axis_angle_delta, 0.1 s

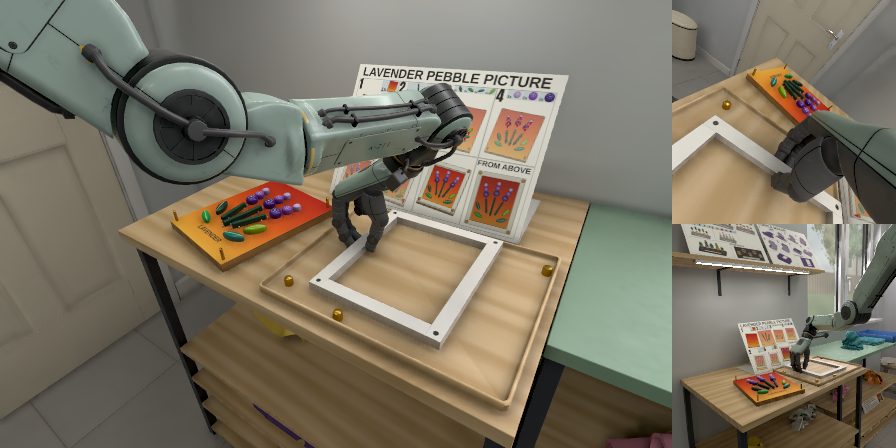R 590 -185 26, -1 -2 -100, 23 97 -2, 15, tips 19 38 149, 31 73 150, 9 73 149, -13 48 74. Base. Camera 50 -395 416, 77 37 -52, 40 -91 -6

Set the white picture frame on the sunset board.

position: 0.0 0.0 1.0; rotation: -0.98 0.18 -0.01 2.7; gripper: 0.0; thumb: 0.5 3.9 -1.7; index: -0.3 -1.8 -0.7; middle: -0.2 -1.8 -0.8; ring: 0.0 0.0 -0.2
